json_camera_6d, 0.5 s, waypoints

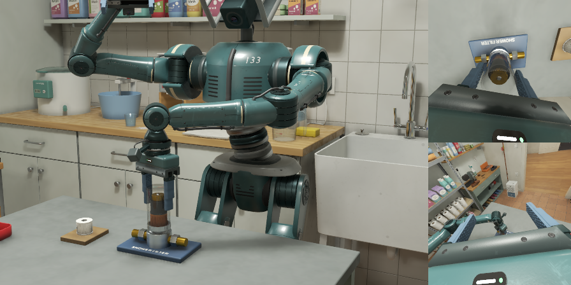R -224 -346 1420, 12 54 -83, -99 4 -12, 110. L -135 143 1330, 0 98 20, -71 -14 69, 67. Base. Camera 528, 0 -98 -20
{"right": {"position": [-0.224, -0.346, 1.420], "rotation": [0.034, -0.842, -0.538, -0.992, 0.036, -0.118], "gripper": 0.110}, "left": {"position": [-0.135, 0.143, 1.330], "rotation": [-0.702, 0.143, -0.698, -0.712, -0.138, 0.689], "gripper": 0.067}, "base": [0.000, 0.000, 0.000]}

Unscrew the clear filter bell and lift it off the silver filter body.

{"right": {"position": [-0.224, -0.346, 1.420], "rotation": [0.034, -0.842, -0.538, -0.992, 0.036, -0.118], "gripper": 0.110}, "left": {"position": [-0.136, 0.144, 1.330], "rotation": [-0.731, 0.136, -0.668, -0.682, -0.144, 0.717], "gripper": 0.027}, "base": [0.000, 0.000, 0.000]}
